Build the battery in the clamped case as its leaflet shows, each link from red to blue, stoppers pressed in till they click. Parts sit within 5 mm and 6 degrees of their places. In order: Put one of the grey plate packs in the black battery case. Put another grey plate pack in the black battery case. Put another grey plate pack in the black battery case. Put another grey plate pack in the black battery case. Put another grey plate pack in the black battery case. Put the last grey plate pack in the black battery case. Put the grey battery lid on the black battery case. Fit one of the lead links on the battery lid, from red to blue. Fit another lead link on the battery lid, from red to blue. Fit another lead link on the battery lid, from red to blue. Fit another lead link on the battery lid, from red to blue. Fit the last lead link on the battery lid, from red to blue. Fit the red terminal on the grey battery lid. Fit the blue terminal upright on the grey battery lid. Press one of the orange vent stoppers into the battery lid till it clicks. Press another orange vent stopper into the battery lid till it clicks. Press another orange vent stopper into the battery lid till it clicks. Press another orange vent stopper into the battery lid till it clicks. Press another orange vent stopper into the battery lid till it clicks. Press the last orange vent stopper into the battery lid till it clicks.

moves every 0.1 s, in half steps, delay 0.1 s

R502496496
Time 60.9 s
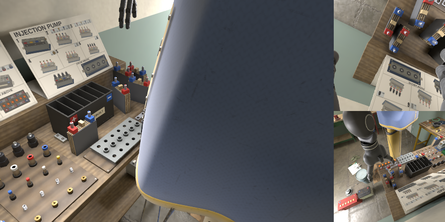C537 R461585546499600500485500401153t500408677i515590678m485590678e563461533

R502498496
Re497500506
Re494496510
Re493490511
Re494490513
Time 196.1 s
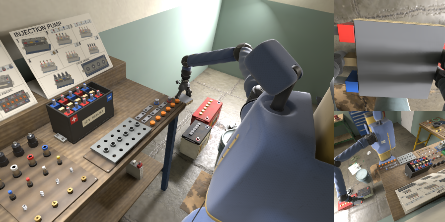C537 R555771652500600500569500572130t500424678i515576679m485576679e634636593

R503450500e487454502
R501456501e486464503
R500458500e486464500
R503454500e486458500
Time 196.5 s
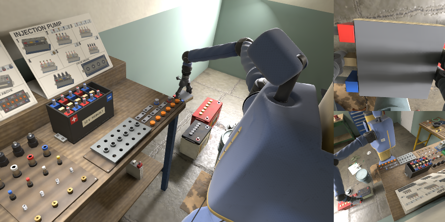C537 R555762652500600500569500572130t500424678i515576679m485576679e634627593

R500448500e486452500
R501450501e484454502
R501456499e486460500
R501460501e483460500
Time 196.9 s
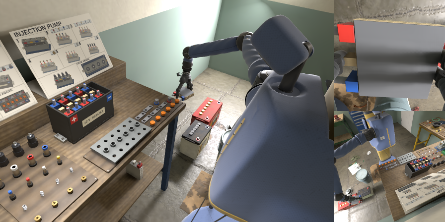C537 R555753652500600500569500572130t500424678i515576679m485576679e634618593

R503468500e483466500
R501476501e483476500
R501482499t500534501i500468502m500468502e486488503
hold
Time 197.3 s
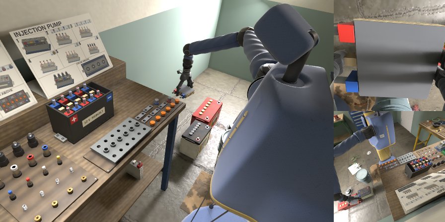C537 R555749652500600500569500572130t500424678i515576679m485576679e633612593

hold
R501494501
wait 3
R501488501
R501482501e484488502
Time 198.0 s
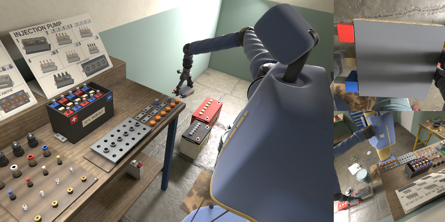C537 R555748652500600500569500572130t500423678i515575679m485575679e633611593

R503476500e486482503
R501470499e484474502
R503464500e486470503
R501456501e486462500
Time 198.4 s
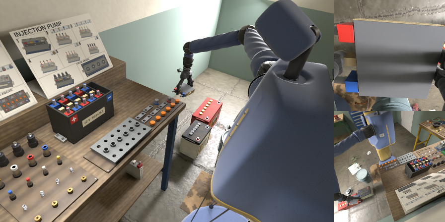C537 R555745652500600500569500572130t500423678i515575679m485575679e633608593

R501452501e487460499
R500444500e486452500
R501438499e489452500
R501442499e489454500
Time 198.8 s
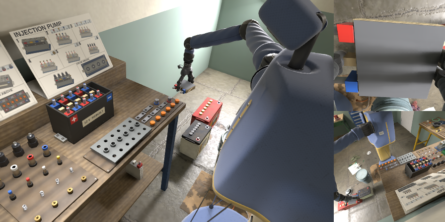C537 R555736652500600500569500572130t500423678i515575679m485575679e633599593

R501444501e484452502
R501450501e482456502
R501450501e483454500
R503450500e484454502
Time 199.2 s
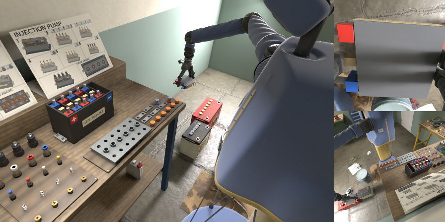C537 R555726652500600500569500572130t500423678i515575679m485575679e634590593

R503454500e484460502
R503454500e486462500
R503452500e484458502
R500448500e483454500
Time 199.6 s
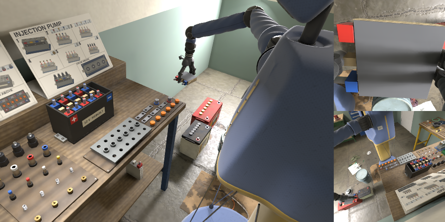C537 R555717652500600500569500572130t500423678i515575679m485575679e634581593

R500450500e482454502
R501456501e482462502
R503456500e484462502
R504454501e482458502
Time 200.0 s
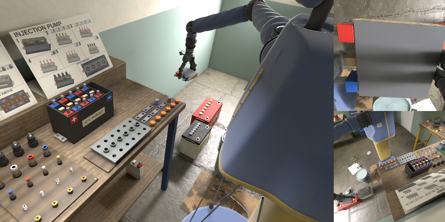C537 R555708652500600500569500572130t500423678i515575679m485575679e634572593

R501448501e483454500
R501446501e484454499
R501448499e484456502
R503452500e482456502
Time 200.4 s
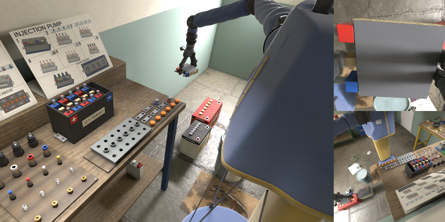C537 R555699652500600500569500572130t500423678i515575679m485575679e634563593

R503450500e482454502
R503444500e484452502
R503448500e483456503
R503452500e482456502
